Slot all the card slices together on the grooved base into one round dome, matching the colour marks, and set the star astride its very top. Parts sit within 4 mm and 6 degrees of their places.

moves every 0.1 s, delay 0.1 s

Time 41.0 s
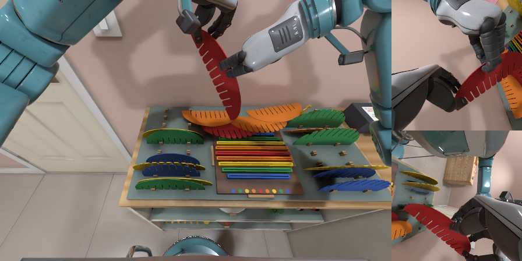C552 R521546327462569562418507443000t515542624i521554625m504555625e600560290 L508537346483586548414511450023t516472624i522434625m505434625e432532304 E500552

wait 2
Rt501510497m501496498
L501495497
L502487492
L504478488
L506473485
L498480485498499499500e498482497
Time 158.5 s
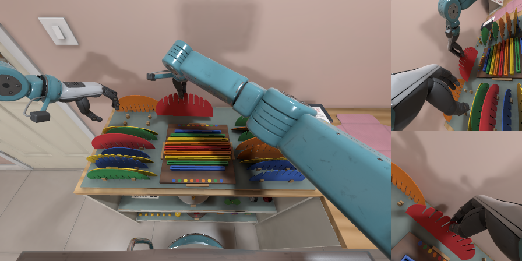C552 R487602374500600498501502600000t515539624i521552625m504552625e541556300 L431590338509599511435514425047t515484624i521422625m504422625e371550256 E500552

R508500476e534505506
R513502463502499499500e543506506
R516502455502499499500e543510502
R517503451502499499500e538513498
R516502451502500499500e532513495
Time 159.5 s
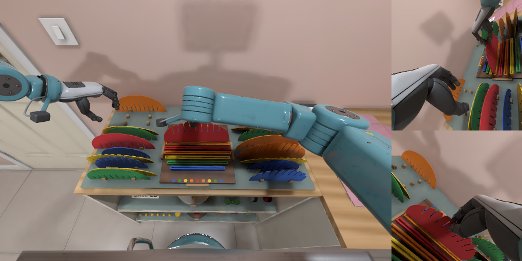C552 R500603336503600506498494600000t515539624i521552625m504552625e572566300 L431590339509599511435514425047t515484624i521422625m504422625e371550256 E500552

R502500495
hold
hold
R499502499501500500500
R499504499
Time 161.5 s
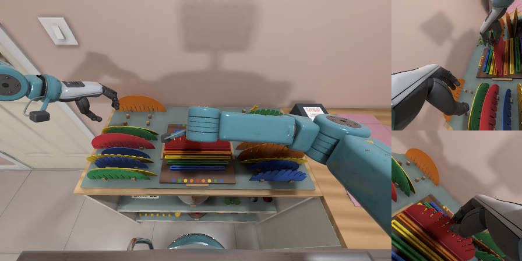C552 R501609332501600508498492600000t515539624i521552625m504552625e574570297 L431590338509599511435514425047t515484624i521422625m504422625e371550256 E500552

Rt500504499i500497499m500498499
Rt499500500i500499500m500499500
Rt500499500i500501500m500501500
Rt500498500i500502500m500502500
Rt500498500i500503500m500503500
Rt500497500i500503500m500503500
Rt500492500i500511500m500511500
hold
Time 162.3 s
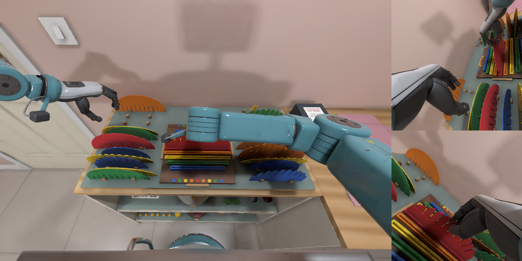C552 R501609332501600508498492600005t515535624i521555626m504555626e575570297 L431590338509599511435514425047t515484624i521422625m504422625e371550256 E500552

Rt500496500
Ri500503500
hold
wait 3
R501493499
R502479498
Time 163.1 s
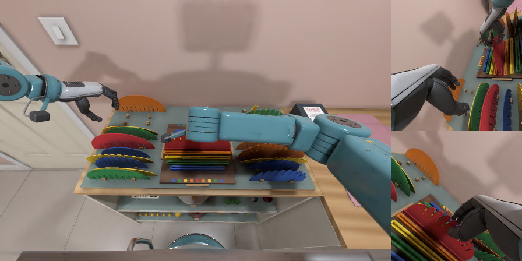C552 R501609332501600508498492600019t515530624i521564626m504564626e575570297 L431590338509599511435514425047t515484624i521422625m504422625e371550256 E500552

R512471499501497500500
R530474501501492500500e537483497
R545482502501489501500e556483488
R552488503501487501500
R554492504500486501500
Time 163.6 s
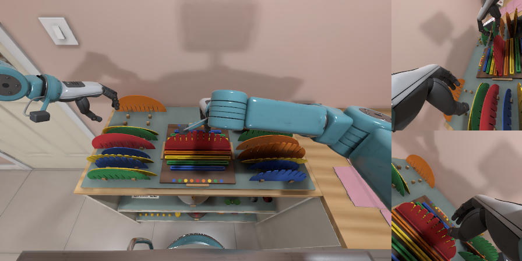C552 R512598332499600510489490599019t515530624i521564626m504564626e588564296 L431590338509599511435514425047t515484624i521422625m504422625e371550256 E500552

R554494504500486500500
R555494504501486500500
R555493504501486501500
R555494505501486501500e543476454
R555495505501486500500
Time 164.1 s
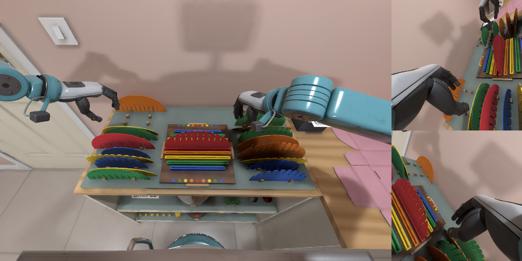C552 R541594334496599510463489592019t515530624i521564626m504564626e619556276 L431590338509599511435514425047t515484624i521422625m504422625e371550256 E500552

R555494505501486500500
R554493504501486500500
R549494504501488501500
R539495503501490501500
R524497502500493500500
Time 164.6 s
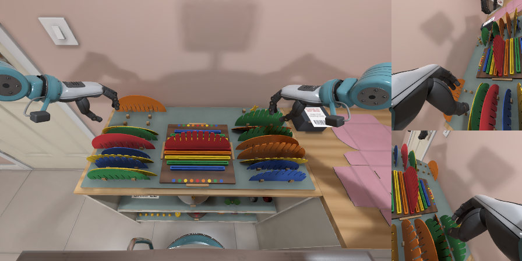C552 R569591336492599511442486581019t515530624i521564626m504564626e632546255 L431590338509599511435514425047t515484624i521422625m504422625e371550256 E500552

R510499501
hold
hold
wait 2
R500501500 L500501500
Re500495500 Le501496500
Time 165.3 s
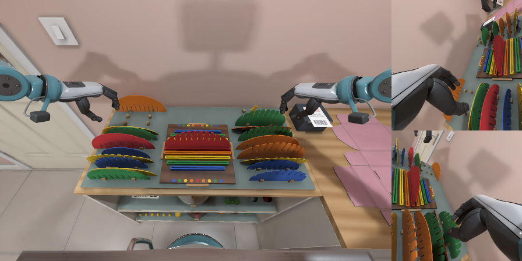C552 R576590337491599510437486577019t515530624i521564626m504564626e633545253 L431590338509599511435514425047t515484624i521422625m504422625e371550256 E500552

Re499492500 Le501493500
Re499491500 Le502491500
Re498491500 L500502500499500500500e502491500
Re498489500 Le503490500
R500501500e498488500 Le503489499
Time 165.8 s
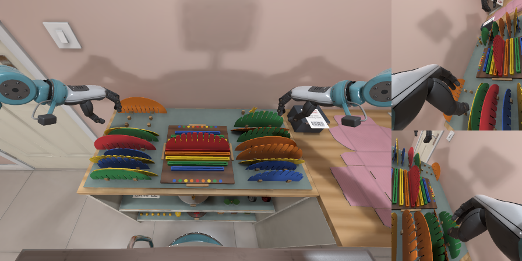C552 R576595338491599510437486577019t515530624i521564626m504564626e633546254 L431595340509599510435514425047t515484624i521422625m504422625e371551257 E500552

Re497487500 Le503488498
Re497486501 Le503487499
R500501500e497486501 Le503486499
Re497486501 Le503486499
Re497486501 Le504487499
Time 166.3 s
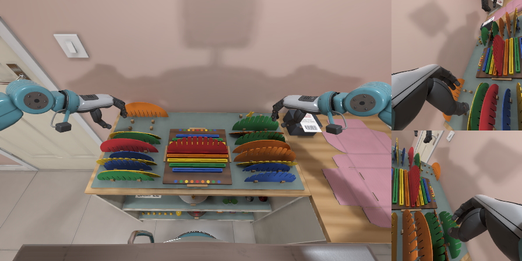C552 R576606341491599510437486577019t515530624i521564626m504564626e631549258 L431606343509599510435513425047t515484624i521422625m504422625e373555260 E500552

Re496486501 Le504487499
Re496486502 Le504486500
Re496487502 L500500500e504487500
Re496488502 Le504488500
R500499500e496488502 Le504488500
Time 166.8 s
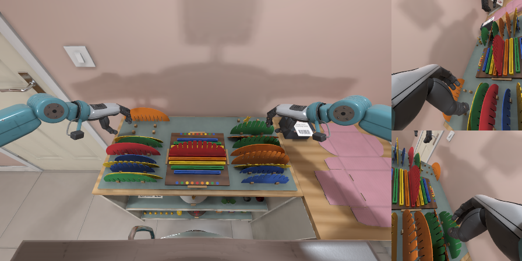C552 R576617344491599510437486577019t515530624i521564626m504564626e629553261 L431617346509599510435514425047t515484624i521422625m504422625e375559263 E500552

Re496489502 Le504489500
Re497491501 L500499500e504491500
Re497492501 Le503493500
Re498494501 Le502494500
Re498495501 Le501495500
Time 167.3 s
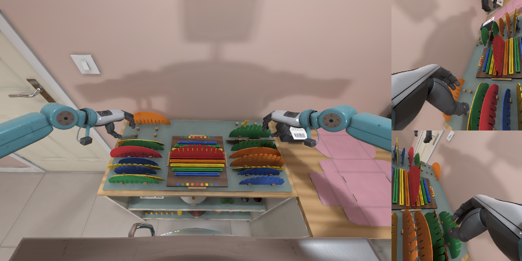C552 R576626346491599510437486577019t515530624i521564626m504564626e627557264 L431626347509599510435514425047t515484624i521422625m504422625e377563264 E500552

R500499500
L500499500
hold
hold
R500504492502504500500t500497501i500502500m500502500
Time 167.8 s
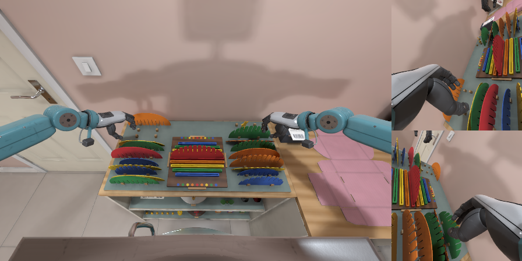C552 R575628346491599510437486577019t515530624i521564626m504564626e627557264 L431628348509599510435513425047t515484624i521422625m504422625e378564265 E500552

R499509483505508501500i500503500m500503500
R498512476506510502500t501497500
R497511474506511503500e506515470
R497512474506511503500
R498513475507512502500
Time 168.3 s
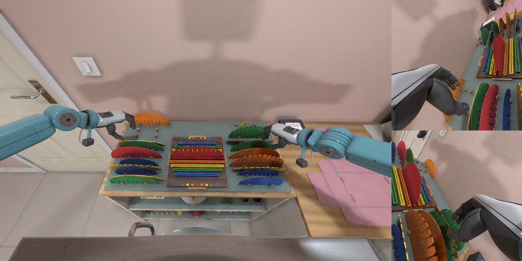C552 R575633336491598520451478584025t515527624i521567626m504567626e630560255 L431628348509599510435513425047t515484624i521422625m504422625e378564265 E500552

R497514474507512502500
R497515472507513503500
R497516470508514503500
R497517468508515503500
R497517467508516502500
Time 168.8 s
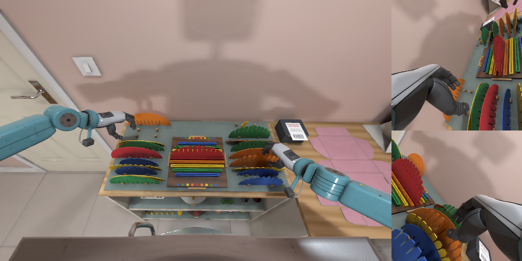C552 R573640322492593535473464589026t515527624i521567626m504567626e628574235 L431628348509599510435513425047t515484624i521422625m504422625e378564265 E500552

R497517467509516502500
R497517468509515502500
R498515473507512501500e460521452
R498511479505509501500
R499507488503505501500
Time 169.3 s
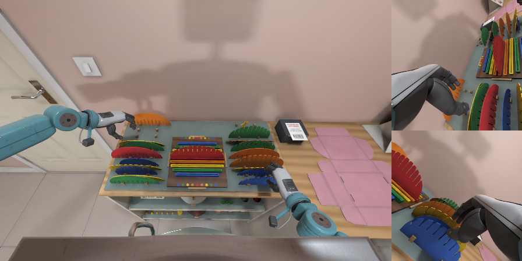C552 R572648307499587549498451587026t515527624i521567626m504567626e610590207 L431628348509599510435514425047t515484624i521422625m504422625e378564265 E500552

R500503496501502500500
R500500500
hold
hold
R500506503
R500513507
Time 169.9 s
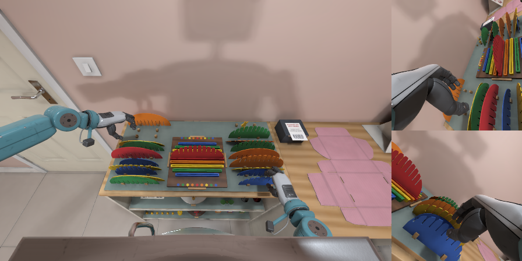C552 R572650305500586550501450586026t515527624i521567626m504567626e604592201 L431628348509599510435513425047t515484624i521422625m504422625e378564265 E500552

R499517509499500500500
R499516509
R499511506
hold
hold
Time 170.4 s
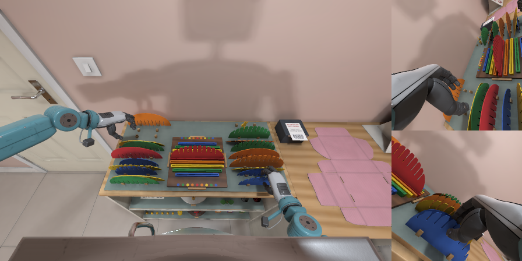C552 R571657309501587550501450587026t515527624i521567626m504567626e600597204 L431628348509599510435513425047t515484624i521422625m504422625e378564265 E500552

Rt500502500i500497500m500497500
Rt500505500i500494500m500494500
hold
Rt500505500i500494500m500494500
Rt500504500i500494500m500494500
Rt500504500i500494500m500494500
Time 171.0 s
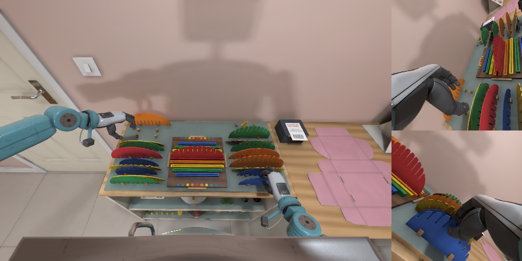C552 R571657309500587550501450587015t516531624i521561626m504561626e600597204 L431628348509599510435513425047t515484624i521422625m504422625e378564265 E500552

Rt499504500i500493499m500494499
Rt499504500i500493499m500494499
Rt500504500i500496500m500494500
Rt500505500i499500500m501500500
Rt500505500i500500499
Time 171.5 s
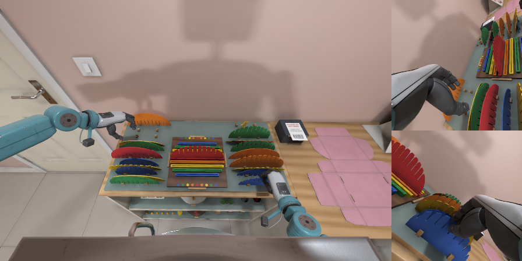C552 R571657309501587550501450587002t515537624i521554626m504554626e600597204 L431628348509599510435513425047t515484624i521422625m504422625e378564265 E500552

Rt500502499i500496498m501497498
Rt501504498i500492498m500494498
Rt501508497i499489497m500492497
R500500500t501509497
Ri499492497m500495498
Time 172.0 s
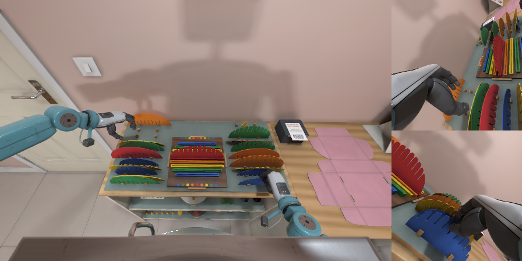C552 R571657309501587550501450587000t515539624i522553626m504553626e600597204 L431628348509599510435513425047t515484624i521422625m504422625e378564265 E500552

R501491500499501500500
R501481502497501500500
R501474504492501501500
R500477503486500501500
R500481504482500500500
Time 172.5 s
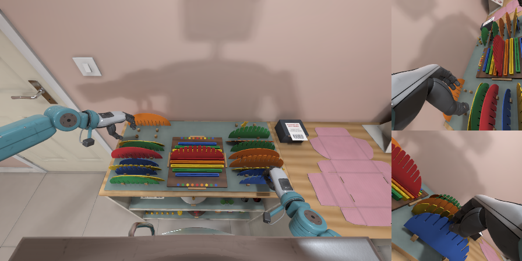C552 R572650310501590545502455589000t515539624i521552625m504552626e608593209 L431628348509599510435513425047t515484624i521422625m504422625e378564265 E500552

R500483504480500500500
R500482503480500501500
R500482502481500501500
R500485502484500501500
R499489501487499500500
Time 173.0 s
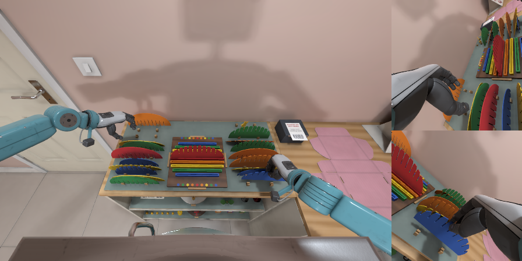C552 R572641310500599512502488599000t515539624i521551625m504551625e622583228 L431628348509599510435513425047t515484624i521422625m504422625e378564265 E500552

R499493501492499500500
hold
hold
hold
hold
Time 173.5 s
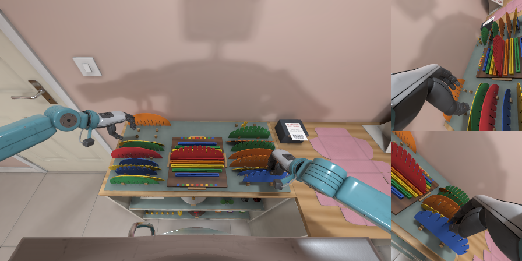C552 R572638310500600500501500600000t515539624i521551625m504551625e623581234 L431628348509599510435513425047t515484624i521422625m504422625e378564265 E500552

R500500500
hold
R500501501
hold
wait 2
R499485500
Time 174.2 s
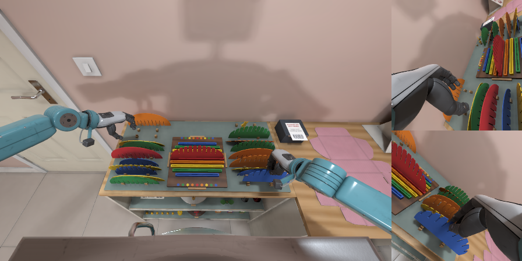C552 R572638310500600500501500600000t515539624i521551625m504551625e623581234 L431628348509599510435513425047t515484624i521422625m504422625e378564265 E500552

R497470502e507490510
R490462508501500500500e501497518
R481460515e491509526
R471465521501500500500
R465472526501500499500
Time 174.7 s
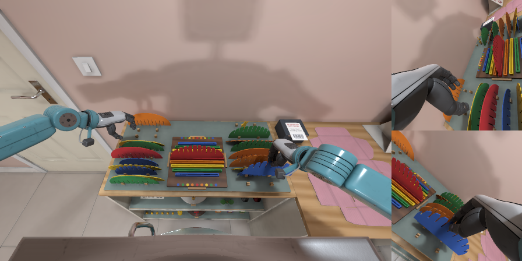C552 R567623314500600501502499600000t515539624i521551625m504551625e623581241 L431628348509599510435513425047t515484624i521422625m504422625e378564265 E500552

R461478529502500499500
R459481530502499499500
R458486530502499499500
R458492531503499500500
R457501532503499500500
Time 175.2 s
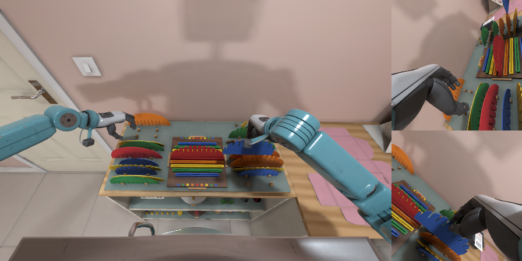C552 R547612329502600504501496600000t515539624i521551625m504551625e603592264 L431628348509599510435513425047t515484624i521422625m504422625e378564265 E500552

R458509531
R459517530502500499500t500510496i499495498
R462523529503500499500
R464529527e469502512
R466533525502499500500e470501509
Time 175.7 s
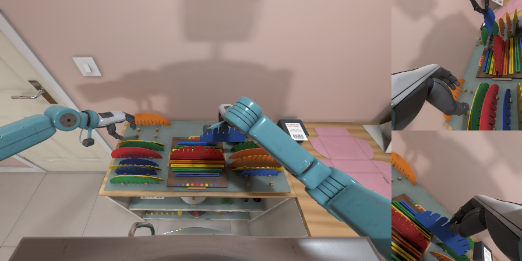C552 R525617345503600507500493600000t515539624i521552625m504551625e581595278 L431628348509599510435513425047t515484624i521422625m504422625e378564265 E500552

R467535525503499500500e468500508
R467535525
R469535523502500501500
R473536520502500500500
R483533513
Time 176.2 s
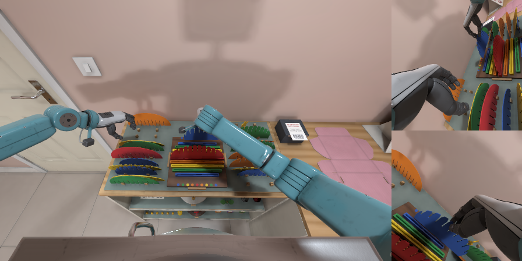C552 R507635359504599510499490599000t515539624i521552625m504551625e563594283 L431628348509599510435513425047t515484624i521422625m504422625e378564265 E500552

R492528506
R499518501
hold
R501502500
hold
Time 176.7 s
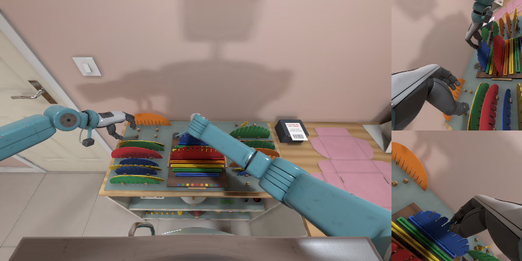C552 R502646362504599512499489599000t515539624i521552625m504551625e555594283 L431628348509599510435513425047t515484624i521422625m504422625e378564265 E500552

hold
R500502499501499501500
R499504498502498501500
R499505499502498500500
R499505500
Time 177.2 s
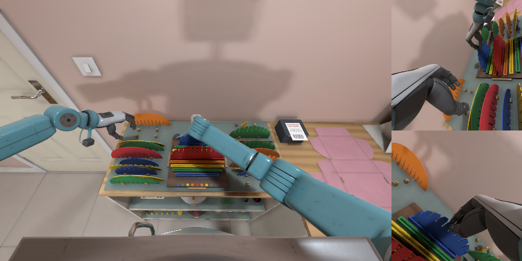C552 R502647362503599513497487599000t515539624i521552625m504551625e555594282 L431628348509599510435513425047t515484624i521422625m504422625e378564265 E500552

R497505500
R496504500
R497502500
R499501500
R501502500500500502500
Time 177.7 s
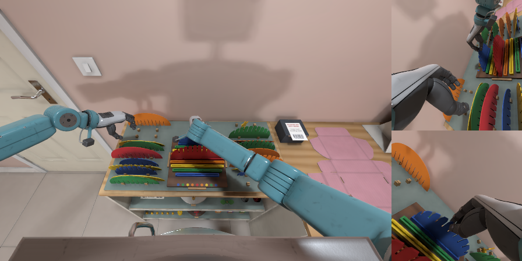C552 R501649362503599514497486599000t515539624i521552625m504551625e554594282 L431628348509599510435513425047t515484624i521422625m504422625e378564265 E500552

R503504500500500503500
R504505500500500503500
R503506500500500503500
R502505500
R501504500
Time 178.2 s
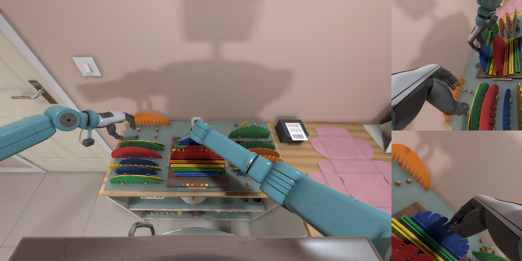C552 R502651362499599514497486599000t515539624i521552625m504551625e556595281 L431628348509599510435513425047t515484624i521422625m504422625e378564265 E500552

hold
hold
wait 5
Rt500505498i500497499m500499499
Rt499500500i500499500m500499500
Rt500499500i500501500m500501500
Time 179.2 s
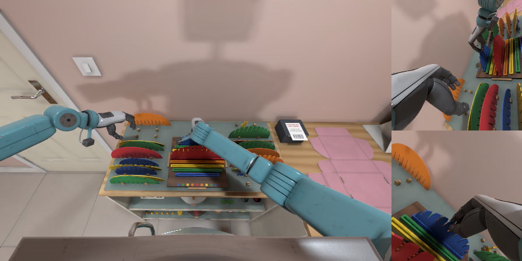C552 R502652362499599514497486599000t515539624i521552625m504551625e556596281 L431628348509599510435513425047t515484624i521422625m504422625e378564265 E500552

Rt500499500i500502500m500502500
Rt500498500i500503500m500503500
Rt500498500i500503500m500503500
Rt500492500i500509500m500510500
Rt500494500
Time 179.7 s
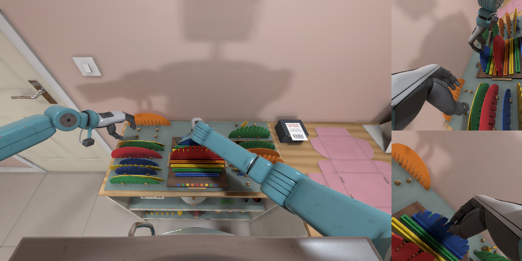C552 R502652362499599514497486599003t515536624i521555625m504554626e556596281 L431628348509599510435513425047t515484624i521422625m504422625e378564265 E500552

Rt500496500i500507500
hold
hold
hold
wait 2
R501493499
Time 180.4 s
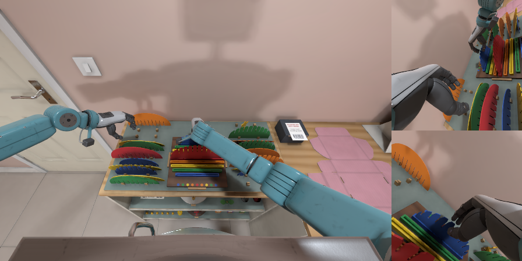C552 R502652362499599514497486599018t515530624i521563625m504563625e556596281 L431628348509599510435513425047t515484624i521422625m504422625e378564265 E500552

R504480497
R515475499499501500500e521499503
R531479503498501500500e530497504
R543488508498501499500
R549496510497500500500
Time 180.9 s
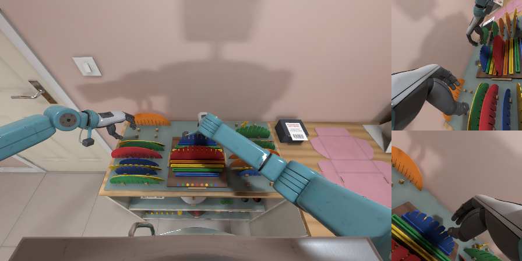C552 R511643363499599513498487599018t515530624i521563625m504563625e564595281 L431628348509599510435513425047t515484624i521422625m504422625e378564265 E500552

R551501510497500500500
R551502511497501500500
R550503511497501500500
R550502511497501500500
R551502510497501499500e526488501
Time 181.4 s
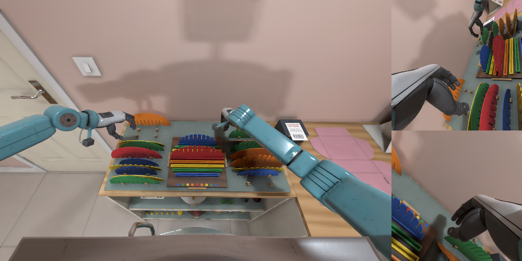C552 R538643368499600507499493600018t515530624i521563625m504563625e580593281 L431628348509599510435513425047t515484624i521422625m504422625e378564265 E500552

R551502511497501499500
R551503511497501500500
R550503511498501500500
R544502510498501500500
R535501507
